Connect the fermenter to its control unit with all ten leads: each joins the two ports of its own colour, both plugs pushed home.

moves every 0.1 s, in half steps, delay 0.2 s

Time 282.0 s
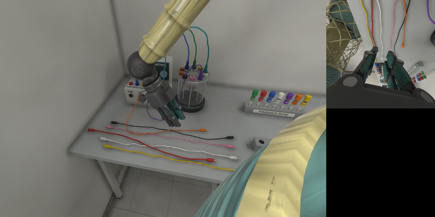C541 R512606357550585487544488589026e562467358

R533556561490466491500
R533556569490466491500
R533556569492466492500
R529550562494470492500e492544525
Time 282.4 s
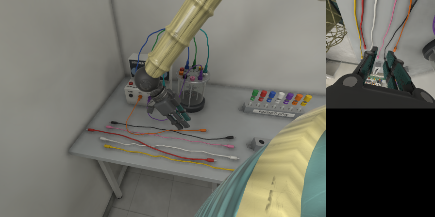C541 R520618367559581494518493598026e559477365

R523540551494474492500e495536519
R512522529e496520509
hold
R498498500502498500500
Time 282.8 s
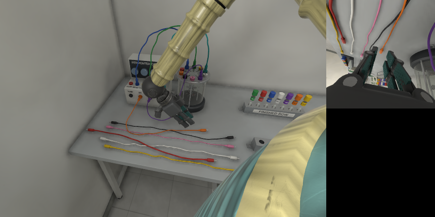C541 R526629380564577503495500600026e557487370

R500498500
hold
hold
hold
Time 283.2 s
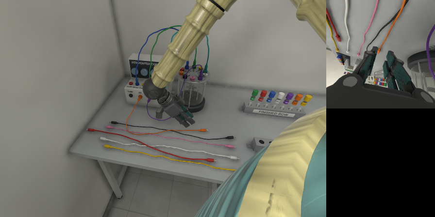C541 R527630381564576504493500600026e557487371

R499498498
hold
hold
R521508499502502484504
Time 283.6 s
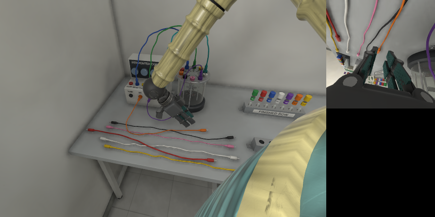C541 R527630381564577504493500600026e557487370

R541516499503504470500
R545518500502504466500e446538502
R547518501500504463500e448546504
R549520499501504461500e444554503
